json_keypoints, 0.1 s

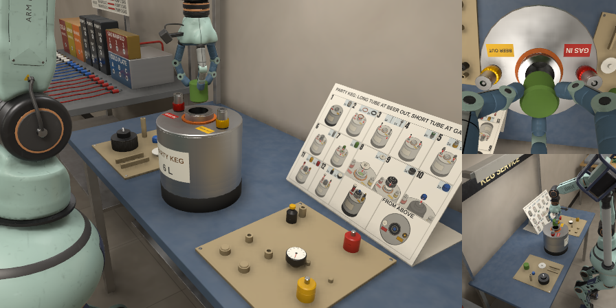R 355 51 298, 0 0 -100, 36 93 0, 39, tips 0 -27 147, 24 14 147, -24 14 147. Base. Camera -136 -755 556, 53 73 -43, 81 -59 1
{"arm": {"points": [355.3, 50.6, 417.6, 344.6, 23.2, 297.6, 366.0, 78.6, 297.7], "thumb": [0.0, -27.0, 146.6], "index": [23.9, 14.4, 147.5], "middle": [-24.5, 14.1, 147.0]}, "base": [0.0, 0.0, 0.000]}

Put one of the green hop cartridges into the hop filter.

{"arm": {"points": [353.6, 51.8, 405.6, 345.7, 31.2, 285.6, 361.7, 72.9, 285.7], "thumb": [0.0, -18.2, 143.3], "index": [10.7, 6.9, 142.1], "middle": [-12.0, 8.1, 142.3]}}
